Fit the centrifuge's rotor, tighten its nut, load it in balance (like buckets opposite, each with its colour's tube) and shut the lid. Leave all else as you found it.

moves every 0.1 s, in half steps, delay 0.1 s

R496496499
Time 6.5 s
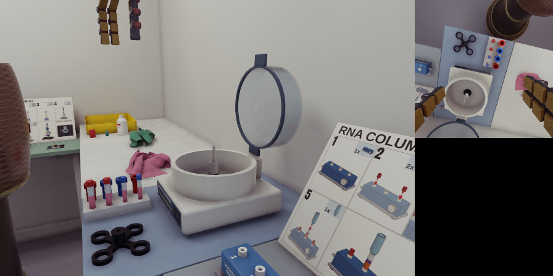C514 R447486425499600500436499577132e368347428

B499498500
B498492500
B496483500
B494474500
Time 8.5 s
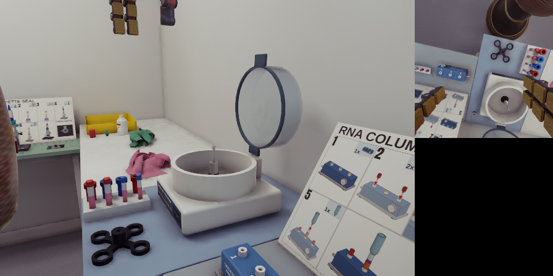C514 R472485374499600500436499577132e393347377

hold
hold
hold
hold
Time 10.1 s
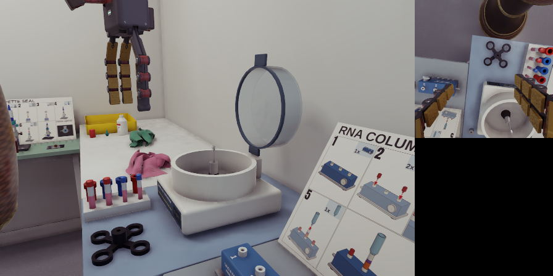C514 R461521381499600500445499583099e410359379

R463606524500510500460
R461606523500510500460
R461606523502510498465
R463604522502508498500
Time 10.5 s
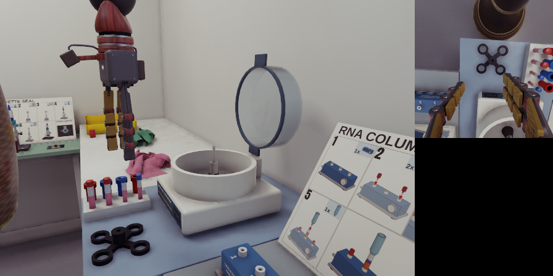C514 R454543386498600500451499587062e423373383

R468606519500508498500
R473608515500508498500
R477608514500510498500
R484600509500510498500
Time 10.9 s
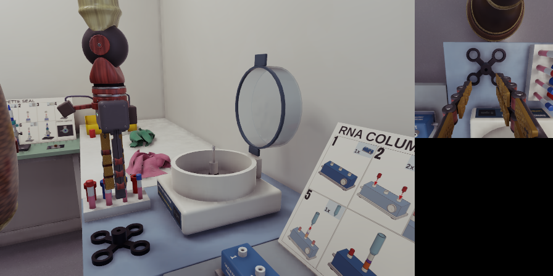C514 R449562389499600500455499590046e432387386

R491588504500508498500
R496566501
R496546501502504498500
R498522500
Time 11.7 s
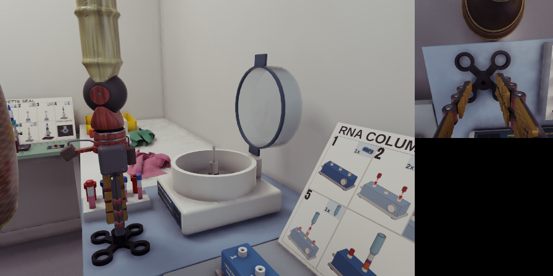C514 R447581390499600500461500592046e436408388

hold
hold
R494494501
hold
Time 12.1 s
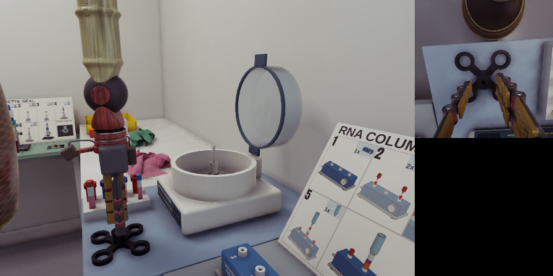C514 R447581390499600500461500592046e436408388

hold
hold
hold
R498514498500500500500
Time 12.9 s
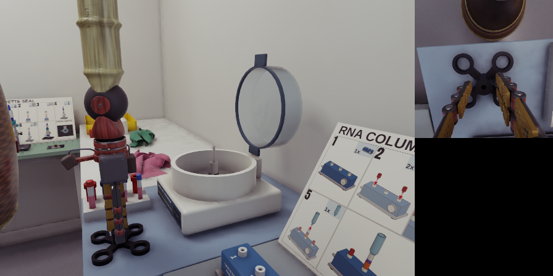C514 R447586390499600500461500592046e437412388

R496504501
hold
hold
Re533498508
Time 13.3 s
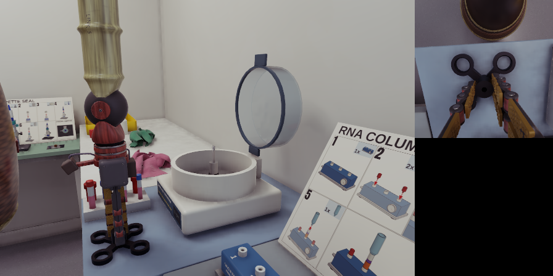C514 R447588390499600500461500592030e438414388

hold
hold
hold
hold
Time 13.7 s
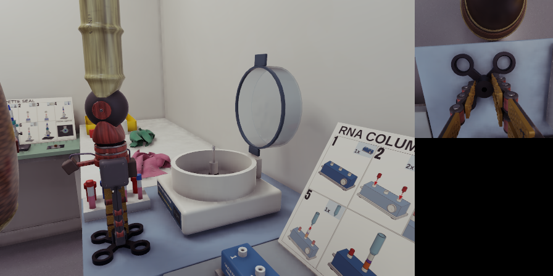C514 R447588390499600500461500592030e439414388

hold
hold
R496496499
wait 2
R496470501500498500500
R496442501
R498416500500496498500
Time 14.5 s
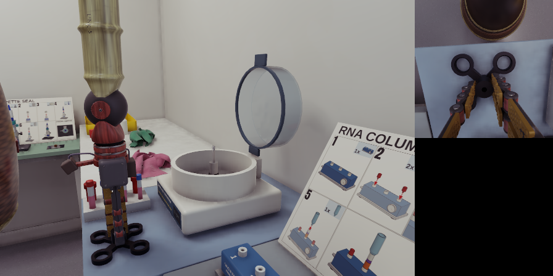C514 R446587390499600500460500592030e438413388

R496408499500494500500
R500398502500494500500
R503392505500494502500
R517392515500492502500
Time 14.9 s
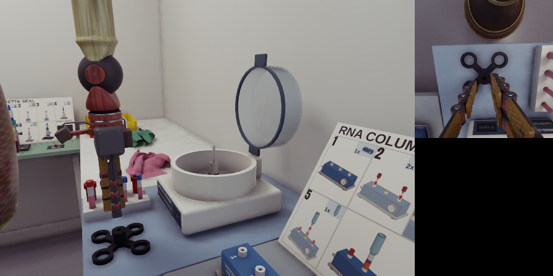C514 R447569390500600500457500590024e432396388

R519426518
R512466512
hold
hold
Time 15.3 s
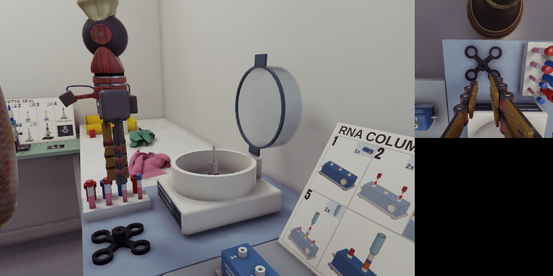C514 R449555392500600500454500589022e425383388

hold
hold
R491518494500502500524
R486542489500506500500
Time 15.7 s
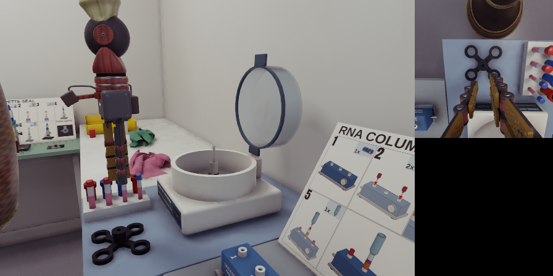C514 R450555392499600500454500589022e425384388

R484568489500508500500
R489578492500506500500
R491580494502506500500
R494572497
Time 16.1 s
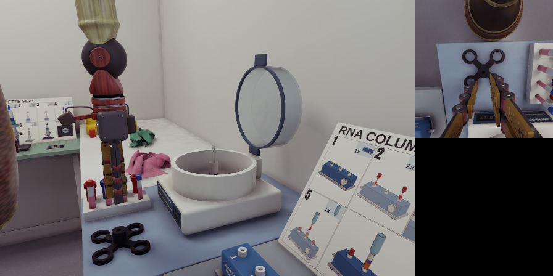C514 R448567391499600500458500591027e431394388

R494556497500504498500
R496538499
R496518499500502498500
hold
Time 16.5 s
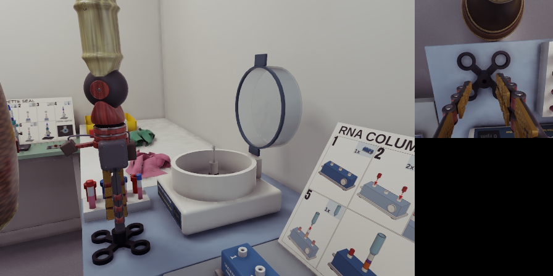C514 R447580390499600500460500592046e436407388

hold
hold
hold
R496516501
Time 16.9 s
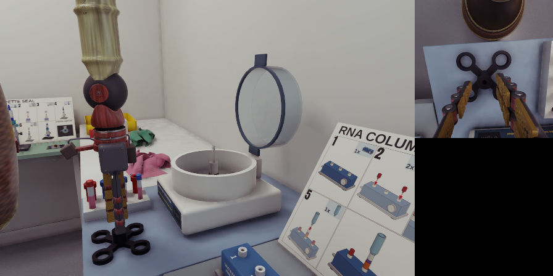C514 R447580390499600500461500592046e435407388

R494532501502500500476
R492538501
R498528500
R496516499
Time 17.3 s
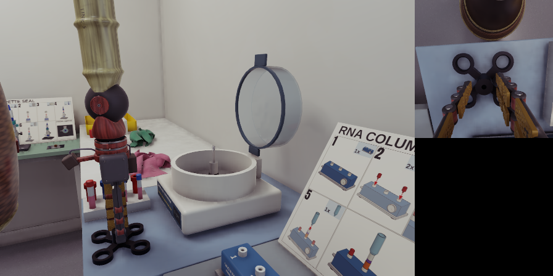C514 R447587390499600500461499592046e433412388

hold
hold
hold
hold
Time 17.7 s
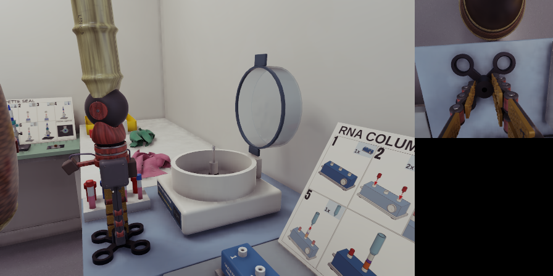C514 R447588390499600501461499592030e432415387

hold
R496472501500498500500
R496444501
R498412500500496498500
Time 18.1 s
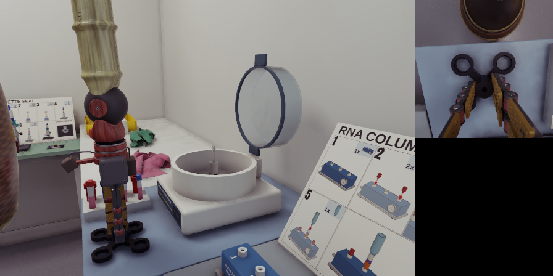C514 R447585390499600501460499592030e432414387

R496396499500494500500
R500386502500494500500
R505384507500492502500
R521392520500492502500
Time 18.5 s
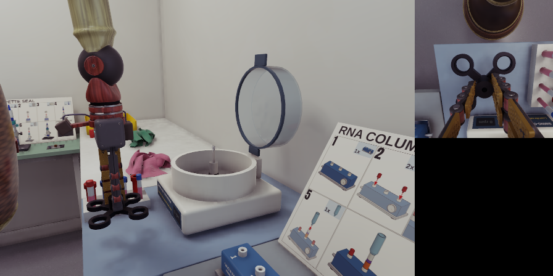C514 R447565390500600501457499590030e426396387

R538404536500492502500
R560428552500492502500
R576448565500492500500
R584468572500492500500
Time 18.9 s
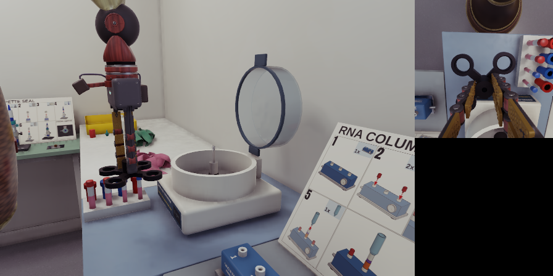C514 R456548398499600500452499587030e419382389

R586476575500494498500
R584478574502494498500
R582478572502494498500
R582478572502492498500
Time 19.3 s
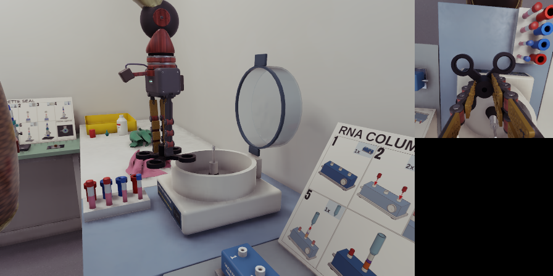C514 R476544415499600500447499585030e424384398

R582478572500492498500
R582478572500494498500
R579480569500494498500
R566484559502494498500
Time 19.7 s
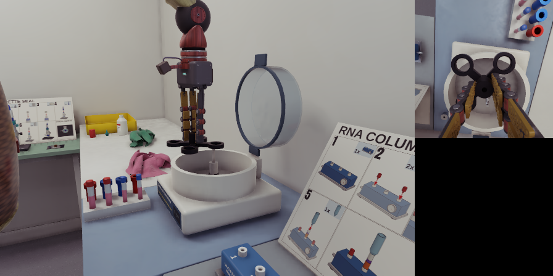C514 R493541429499600500443500582030e431390406

R551488546
R530500526502498498500
R514510513
R503510505
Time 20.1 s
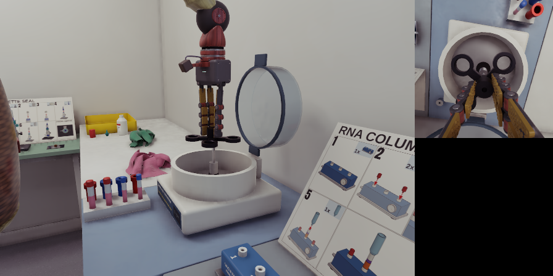C514 R501541436499600500441499581030e434393408

hold
hold
hold
R495504495
R495512493
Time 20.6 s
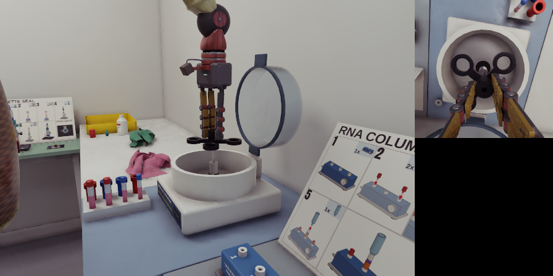C514 R502542436499600501441499581030e435395409

R495520493
R498522498
R496530499
R496538501
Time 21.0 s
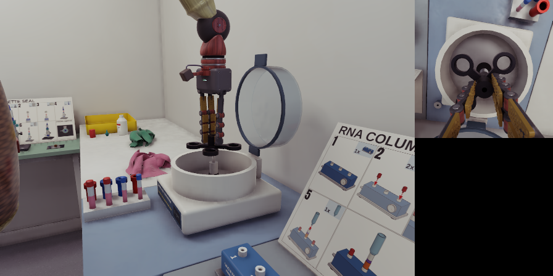C514 R501546435499600501441499581030e436397409

R496538499
R498530500
R498520500
R496514499
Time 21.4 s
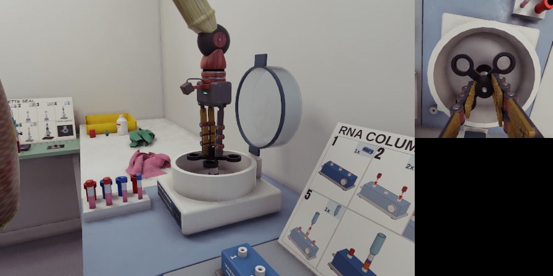C514 R501555435499600501441499581030e439404410

hold
R496502499
hold
hold
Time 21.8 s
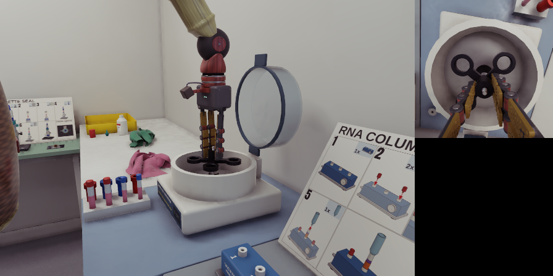C514 R501556435499600501441499581030e440404410

R496500499500500500514
R496494499
R496474499
R498452498
R504438491503498494500
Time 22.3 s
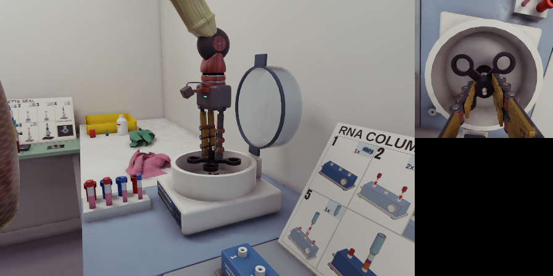C514 R501554435499600501441499581037e438401410

R508442479508498489500
R519454465515496483500
R527466450519496475500
R535472433517496475500
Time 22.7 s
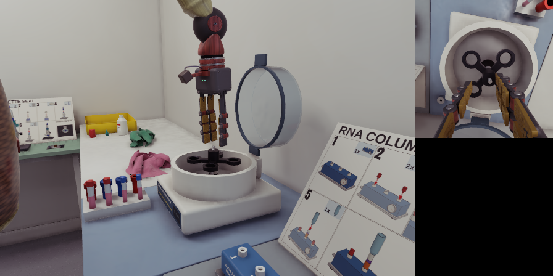C514 R504544432506600506440499580044e435394405

R537472419514496480500
R542474406508498489500
R542480396505498495500
R544484394503498496500
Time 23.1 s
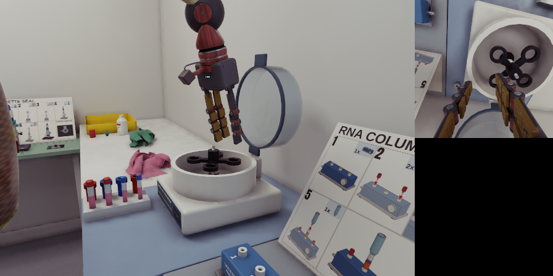C514 R511540416520597517438499578044e432390392

R545490398503498494500
R547504421501500494500
R550522448501500496500
R557544488
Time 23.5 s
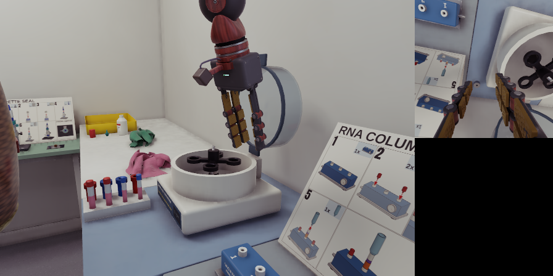C514 R521538396522596520437499578044e435393380

R562564517
R564574540
R562578550
R561578556
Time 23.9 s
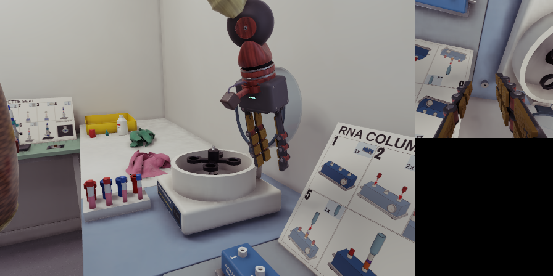C514 R534551397522596520437498578044e445408381

R559578556
R559578558e550608536
R559576556
R553570553501500496500
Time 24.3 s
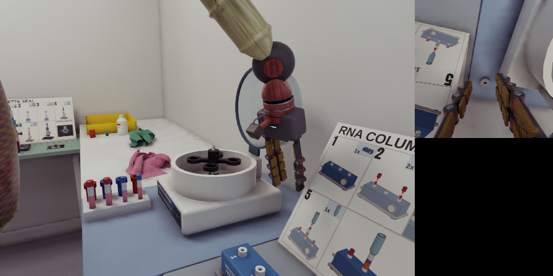C514 R547567408522596519437499578044e455427387

R547560543
R531546532
R516534521
R506516511
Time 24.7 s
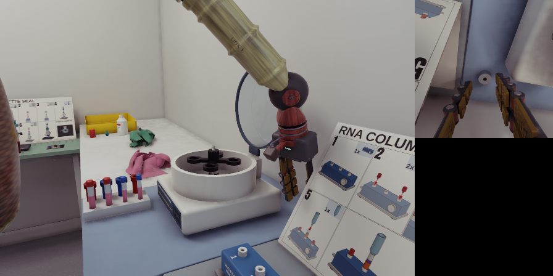C514 R557582417522596519437499578044e461448392

hold
hold
hold
hold
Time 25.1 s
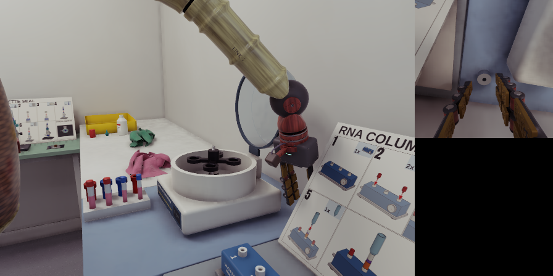C514 R558584417523595519437499578044e461450392

R499510504
R501524506500502500474
R501530506
R503522505
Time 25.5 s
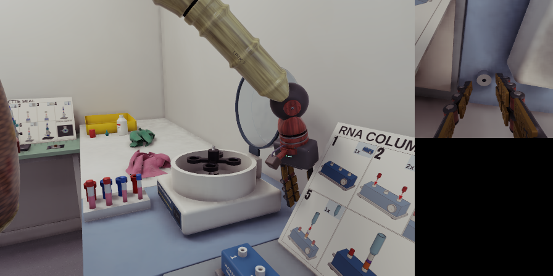C514 R558586418523595519437499578044e461453393

R502508502
R496500501
hold
hold
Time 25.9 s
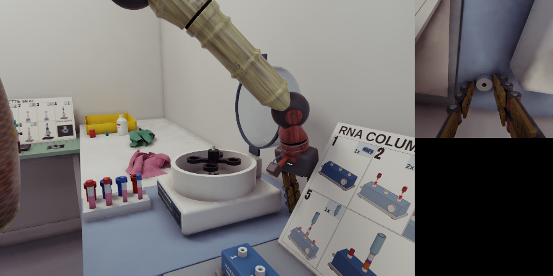C514 R559590419523595519438499578029e461457393

hold
hold
hold
hold
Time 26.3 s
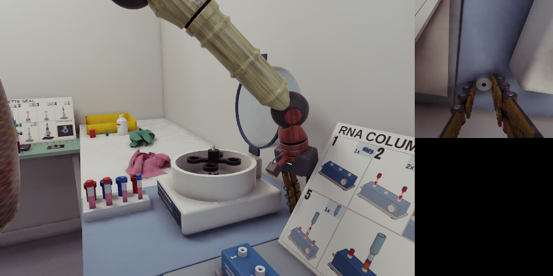C514 R559590419523595519438499578028e461457393

R492482497500496498500
R485466493500494498500
R474448487500488500500
R461438481500480502500
R450426473500474502500
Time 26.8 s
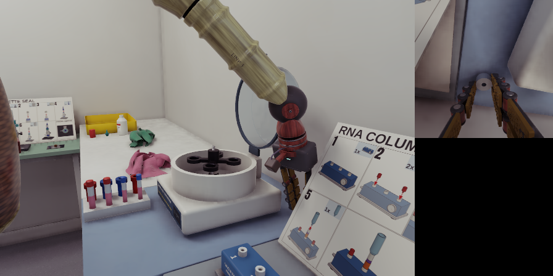C514 R556584417523595521433500574028e460446391

R445418467500470500500
R439412466500466500500
R437410466500464502500
R437408466499464504500
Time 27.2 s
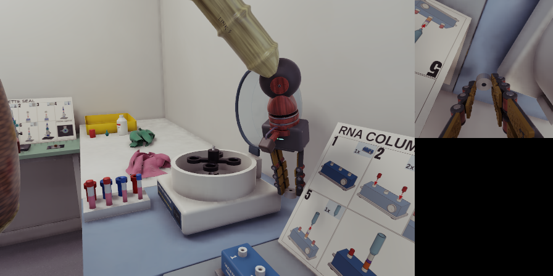C514 R545568411519595525419501559028e455426386

R437410468499466504500
R433416477500464502500
R428424493500462502500
R431438512500460502500
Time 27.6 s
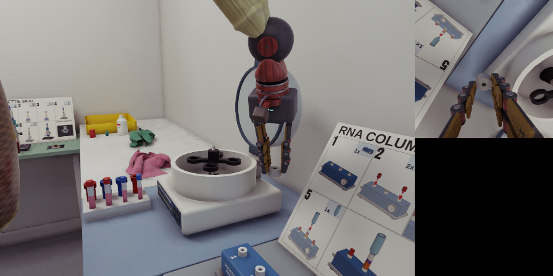C514 R533551405512595529407500538028e447410382

R434454528500460502500
R436472547500460502500
R436482561500462502500
R433490575500464500500
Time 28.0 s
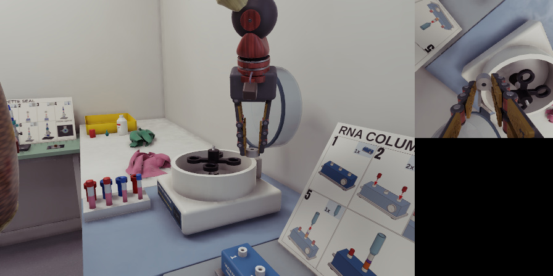C514 R520544412503595530401500511028e442403386

R432492583500466500500
R433496579500466500500
R443494567502464502500
R459496545502462502500
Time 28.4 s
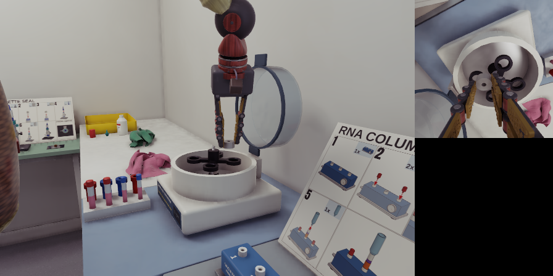C514 R508543428496595530401500487028e438400394

R475498528502462500500
R480500521500466500500
R478500520500472500500
R483498513500482500500
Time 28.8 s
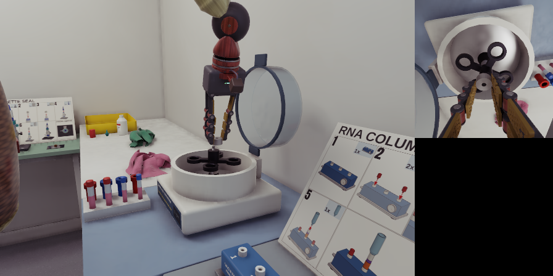C514 R503543433488595529406499465028e439401397

hold
hold
R498496500
hold
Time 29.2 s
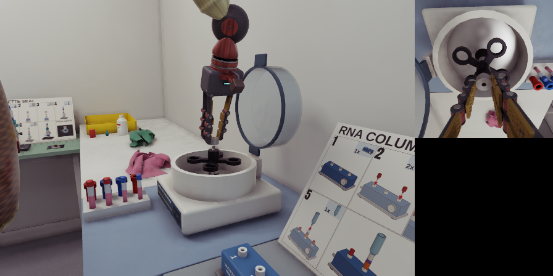C514 R501543435486595528409499458028e439401398

hold
R498502502
R495508503
R496512501
